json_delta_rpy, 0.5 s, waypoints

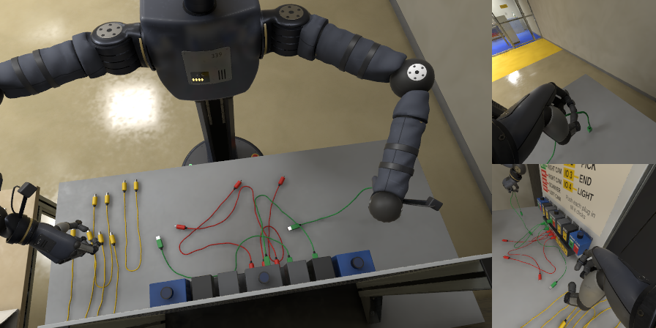R 491 -351 294, -29 37 -88, 78 62 0, 14, tips 17 26 106, 18 68 107, 6 43 74, -10 40 66, -22 40 59. L 484 495 232, 14 42 -90, 95 -31 0, 0, tips 17 -38 107, 20 -49 107, 6 -45 63, -10 -43 56, -22 -41 51. Base. Camera 709 10 1108, -40 7 -91, 15 99 1

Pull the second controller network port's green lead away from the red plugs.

{"right": {"position": {"x": 0.0, "y": -0.2, "z": -0.1}, "thumb": {"thumb_x": 0.0, "thumb_y": -0.2, "thumb_z": -0.2}, "index": {"index_x": -0.6, "index_y": 0.6, "index_z": -0.4}, "middle": {"middle_x": 0.0, "middle_y": 0.0, "middle_z": 0.1}, "ring": {"ring_x": 0.0, "ring_y": 0.3, "ring_z": 0.0}, "little": {"little_x": 0.2, "little_y": 0.0, "little_z": -0.3}}, "left": {"position": {"x": 0.0, "y": 0.0, "z": 0.1}, "thumb": {"thumb_x": 1.8, "thumb_y": -8.8, "thumb_z": -4.8}, "index": {"index_x": 0.4, "index_y": 7.1, "index_z": -4.1}, "middle": {"middle_x": 0.0, "middle_y": -0.1, "middle_z": 0.7}, "ring": {"ring_x": -0.2, "ring_y": -0.3, "ring_z": -0.2}, "little": {"little_x": 0.4, "little_y": 0.0, "little_z": 0.0}}, "base": {"forward": -0.2, "left": 0.0, "turn_left": 0.0}}
